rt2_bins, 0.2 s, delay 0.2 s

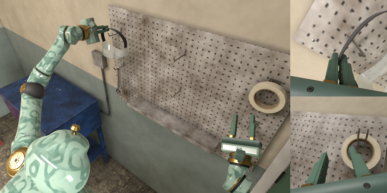R 575 -287 1436, 78 34 52, 11 -90 42, 42. L 653 455 1531, 98 -2 -17, -16 -41 -90, 4. Camera -2 -331 1939, 59 48 -65, 63 -78 0

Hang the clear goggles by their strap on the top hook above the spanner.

0 128 128 128 128 128 128 158 131 128 119 134 128 129 254
